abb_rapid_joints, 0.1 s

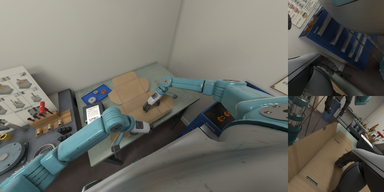R joints 47 51 -67 82 103 -58 -81, 415 -243 16, 1 2 -100, -5 100 2, 90, tips 15 -5 124, 21 99 125, 4 100 125. L joints 44 11 -75 112 50 -75 -24, 267 -87 101, 14 4 -99, 30 95 8, 69, tips 15 -5 124, 21 -89 125, 4 -89 125. Torso joints 366. Base. Head -26 52. Camera 115 -33 615, 55 -27 -79, -43 -90 0
T_ROB_R: MoveAbsJ [46.8,50.6,-67.4,82.0,103.0,-57.8,-81.3], vmax, fine, tool0;
T_ROB_R: g_MoveTo 89.5;
T_ROB_R: Set_thumb [15.2,-5.3,124.0];
T_ROB_R: Set_index [21.0,98.8,125.4];
T_ROB_R: Set_middle [4.4,99.6,125.2];
T_ROB_L: MoveAbsJ [44.4,11.0,-74.7,111.7,49.7,-75.1,-23.7], vmax, fine, tool0;
T_ROB_L: g_MoveTo 69.1;
T_ROB_L: Set_thumb [14.7,-4.6,124.2];
T_ROB_L: Set_index [21.3,-88.7,125.3];
T_ROB_L: Set_middle [4.2,-88.7,125.3];
Set_torso [366.0];
Set_base [0.0,0.0,0.0];
Set_head [-25.7,52.0];

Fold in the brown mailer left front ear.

T_ROB_R: MoveAbsJ [46.7,49.8,-68.2,80.8,101.9,-57.6,-81.0], vmax, fine, tool0;
T_ROB_R: g_MoveTo 89.9;
T_ROB_R: Set_thumb [14.6,-4.8,123.6];
T_ROB_R: Set_index [20.9,98.9,125.4];
T_ROB_R: Set_middle [3.5,99.7,126.1];
T_ROB_L: MoveAbsJ [40.0,14.8,-71.3,113.0,51.3,-69.2,-22.6], vmax, fine, tool0;
T_ROB_L: g_MoveTo 73.5;
T_ROB_L: Set_thumb [15.5,-2.0,124.2];
T_ROB_L: Set_index [21.3,-91.2,125.3];
T_ROB_L: Set_middle [4.3,-91.3,125.3];
